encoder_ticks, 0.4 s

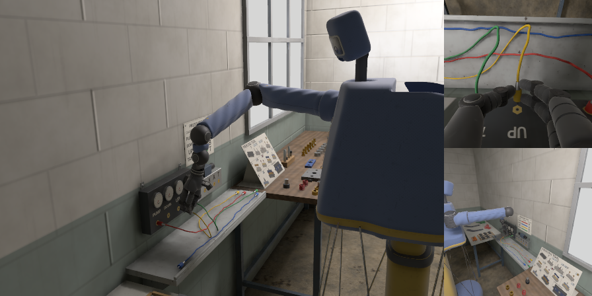R joints 97 24 -111 105 -68 -14 83, 786 -40 139, 27 0 -96, 5 100 1, 7, tips 0 -16 175, 15 11 177, -15 15 177. Torso joints 824. Base. Camera -98 1441 841, 42 -88 -24, -91 -42 -4
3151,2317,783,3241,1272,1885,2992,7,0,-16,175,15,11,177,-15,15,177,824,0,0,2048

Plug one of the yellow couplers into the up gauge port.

3146,2313,783,3221,1275,1892,2978,0,0,13,158,15,-13,165,-15,-9,166,824,0,0,2048
